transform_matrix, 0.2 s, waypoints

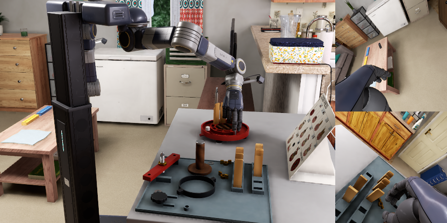R 278 -598 198, -1 0 -100, -76 -65 0, 19, tips 15 30 125, 24 64 126, 6 64 126, -10 40 66, -21 39 59. L 238 449 255, 0 -9 -100, -48 -87 8, 96, tips 15 12 123, 21 -106 124, 4 -106 125, -13 -107 122, -28 -104 102. Base. Camera -802 -1464 715, 61 72 -32, 76 -65 -1
right matrix: 0.652 -0.758 -0.005 0.278 -0.758 -0.652 -0.002 -0.598 -0.002 0.005 -1.000 0.198; gripper: 0.019; thumb: 0.015 0.030 0.125; index: 0.024 0.064 0.126; middle: 0.006 0.064 0.126; ring: -0.010 0.040 0.066; little: -0.021 0.039 0.059
left matrix: 0.879 -0.477 -0.004 0.238 -0.476 -0.875 -0.094 0.449 0.041 0.085 -0.996 0.255; gripper: 0.096; thumb: 0.015 0.012 0.123; index: 0.021 -0.106 0.124; middle: 0.004 -0.106 0.125; ring: -0.013 -0.107 0.122; little: -0.028 -0.104 0.102
base: 0.000 0.000 0.000

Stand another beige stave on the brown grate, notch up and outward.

right matrix: 0.649 -0.761 -0.005 0.215 -0.761 -0.649 -0.004 -0.666 -0.001 0.006 -1.000 0.181; thumb: 0.014 0.030 0.125; ring: -0.010 0.040 0.065; little: -0.021 0.039 0.058
left matrix: 0.880 -0.475 -0.005 0.238 -0.474 -0.876 -0.086 0.450 0.037 0.078 -0.996 0.255
